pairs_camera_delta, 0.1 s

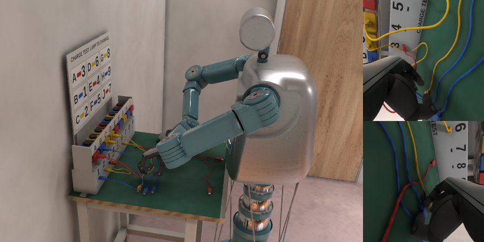R -62 116 1703, 5 50 87, -98 -13 13, 10, tips 18 29 106, 17 66 108, 6 43 74. L -127 220 1411, -14 98 -16, 98 12 -14, 11, tips 18 -29 107, 17 -65 108, 6 -44 74. Base. Camera 847, 5 -90 -43

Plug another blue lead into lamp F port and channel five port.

R: position x=+2 y=+3 z=+1 rotation rx=+0.4 ry=+0.3 rz=-0.6 grip=-1 thumb thumb_x=+0 thumb_y=+0 thumb_z=+0 index index_x=+0 index_y=-1 index_z=+0 middle middle_x=+0 middle_y=+0 middle_z=+0 | L: position x=+0 y=+0 z=+0 grip=-1 thumb thumb_x=+0 thumb_y=+0 thumb_z=+0 index index_x=+0 index_y=+1 index_z=+0 middle middle_x=+0 middle_y=+1 middle_z=+0
